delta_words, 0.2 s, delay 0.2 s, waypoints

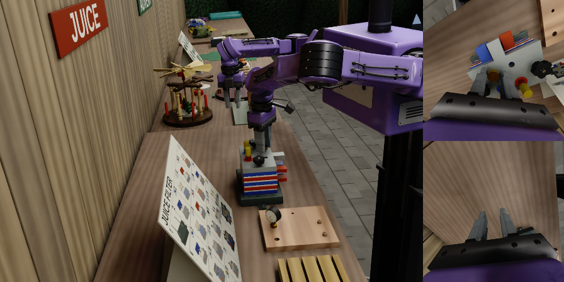R 39 517 1523, 1 100 0, 97 0 -25, 30. L 119 556 1210, 0 100 0, -58 0 -82, 31. Base. Camera 1548, -3 40 92, 100 8 0

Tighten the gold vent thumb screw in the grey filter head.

R down 1 away 1 tipaway 0 L right 0 ccw 45 B499500500
